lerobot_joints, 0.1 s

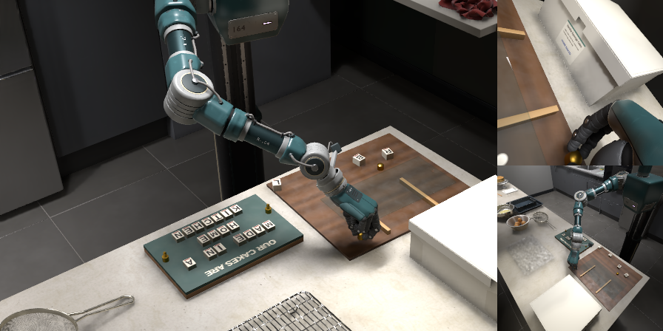R joints 72 12 -109 70 65 -27 23, 587 114 41, 1 1 -100, 63 77 1, 10, tips 15 34 124, 24 58 126, 6 59 125, -10 40 58, -21 40 53. Torso joints 890. Base. Camera 1938 -491 1268, -80 20 -57, 29 95 -7
{"j1.pos": 72.4, "j2.pos": 12.4, "j3.pos": -108.7, "j4.pos": 69.6, "j5.pos": 64.5, "j6.pos": -27.3, "j7.pos": 23.3, "grip.pos": 10, "thumb_x.pos": 14.8, "thumb_y.pos": 34.0, "thumb_z.pos": 124.2, "index_x.pos": 24.0, "index_y.pos": 58.3, "index_z.pos": 125.5, "middle_x.pos": 6.0, "middle_y.pos": 59.1, "middle_z.pos": 125.0, "ring_x.pos": -9.6, "ring_y.pos": 40.3, "ring_z.pos": 58.0, "little_x.pos": -21.3, "little_y.pos": 40.1, "little_z.pos": 52.8, "t1.pos": 890.4, "forward.pos": 0.0, "left.pos": 0.0, "turn_left.pos": 0.0}

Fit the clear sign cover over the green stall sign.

{"j1.pos": 72.1, "j2.pos": 14.8, "j3.pos": -108.8, "j4.pos": 70.2, "j5.pos": 66.2, "j6.pos": -26.2, "j7.pos": 20.5, "grip.pos": 0, "thumb_x.pos": 16.8, "thumb_y.pos": 49.2, "thumb_z.pos": 119.8, "index_x.pos": 22.0, "index_y.pos": 50.5, "index_z.pos": 122.4, "middle_x.pos": 5.8, "middle_y.pos": 52.2, "middle_z.pos": 122.1, "ring_x.pos": -10.1, "ring_y.pos": 41.2, "ring_z.pos": 56.8, "little_x.pos": -21.0, "little_y.pos": 40.4, "little_z.pos": 52.3, "t1.pos": 890.4, "forward.pos": 0.0, "left.pos": 0.0, "turn_left.pos": 0.0}
